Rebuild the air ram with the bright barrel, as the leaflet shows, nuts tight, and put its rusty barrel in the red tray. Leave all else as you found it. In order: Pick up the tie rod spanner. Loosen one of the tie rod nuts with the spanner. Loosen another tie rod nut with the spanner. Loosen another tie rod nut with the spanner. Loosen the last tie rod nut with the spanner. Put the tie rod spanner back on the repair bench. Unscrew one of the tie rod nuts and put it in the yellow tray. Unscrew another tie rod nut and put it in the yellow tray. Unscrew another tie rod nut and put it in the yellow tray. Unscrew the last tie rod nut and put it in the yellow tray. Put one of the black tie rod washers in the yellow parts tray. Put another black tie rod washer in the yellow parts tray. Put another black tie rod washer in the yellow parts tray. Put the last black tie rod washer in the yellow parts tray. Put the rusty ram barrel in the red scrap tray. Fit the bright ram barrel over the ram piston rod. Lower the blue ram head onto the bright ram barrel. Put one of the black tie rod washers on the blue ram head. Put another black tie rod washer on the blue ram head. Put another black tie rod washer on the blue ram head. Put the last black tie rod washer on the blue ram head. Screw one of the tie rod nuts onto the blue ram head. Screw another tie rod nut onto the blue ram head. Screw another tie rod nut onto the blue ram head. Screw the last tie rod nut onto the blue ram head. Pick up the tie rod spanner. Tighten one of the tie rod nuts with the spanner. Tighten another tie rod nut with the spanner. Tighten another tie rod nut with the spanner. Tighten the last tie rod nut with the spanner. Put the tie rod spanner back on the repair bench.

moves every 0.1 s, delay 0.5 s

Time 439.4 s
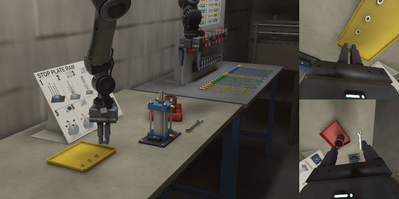C515 R546579687500600500590500457076e591466728 L462628580499600500400499503013e474503532

L535463535500478500500e502502523
L535463535499478500500e503502528
L535463536499477500500e502496536
L536467538500477500500e500484546
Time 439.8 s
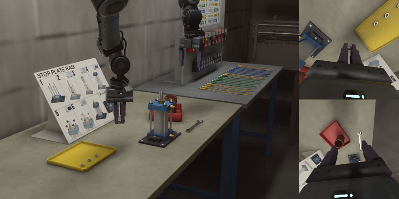C515 R546579687500600500590500457076e591466728 L476612594500600500404500472013e473500532

L537474537500478499500e502480550
L533486532500481499500e508487544
L526500526500485500500e513499533
L516515516500491500500
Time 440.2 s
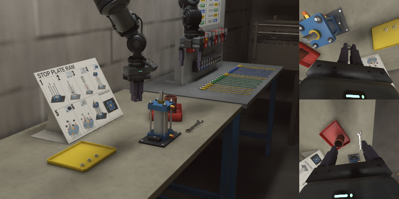C515 R546579687500600500590500457076e591466728 L491595609499600500419500441013e473500541

L508525508500495500500
L503523502500495500500
L501516500501492500500
L500509500501485500500
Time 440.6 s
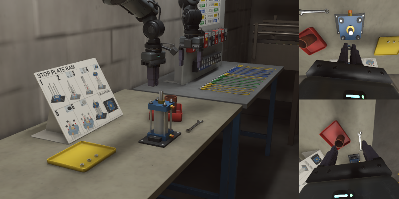C515 R546579687500600500590500457076e591466728 L506586624500600500440500420013e475494561

L500504501500479500500e509519491
L500502500500481500500e515529486
L500502498500490500500
hold
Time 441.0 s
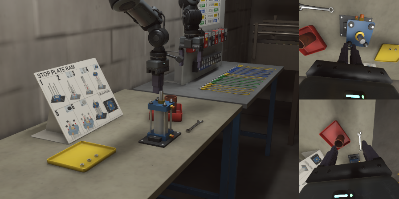C515 R546579687500600500590500457076e591466728 L509595628500600500449499414013e480499567

hold
L500500501
L500501500
L500503500
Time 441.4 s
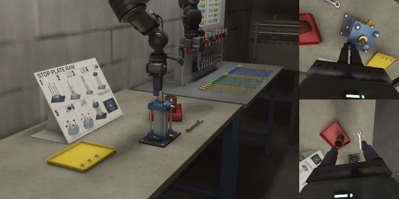C515 R546579687500600500590500457076e591466728 L510597628500600500473500404013e484507563

L500505500
L500506500
L500505500
hold
hold
